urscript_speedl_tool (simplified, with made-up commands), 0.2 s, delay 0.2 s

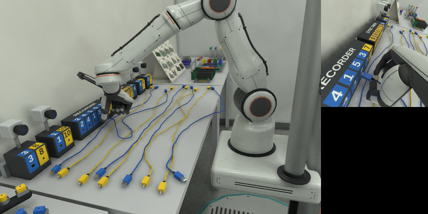R -260 396 929, -37 92 11, 33 2 94, 8, tips 25 46 155, 26 88 157, 9 62 99, -14 57 87, -31 56 77. Base. Camera 429, -3 36 93, 100 8 0

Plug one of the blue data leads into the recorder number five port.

speedl(in_tool([-0.002, 0.000, -0.001, 0.00, 0.00, 0.00]), a=5)
rq_move(243)
set_thumb([0.000, 0.000, 0.000])
set_index([0.001, -0.006, 0.000])
set_middle([0.000, 0.000, 0.000])
set_ring([0.000, 0.004, 0.012])
set_little([-0.001, 0.003, 0.010])
set_base([0.000, 0.000, 0.00])
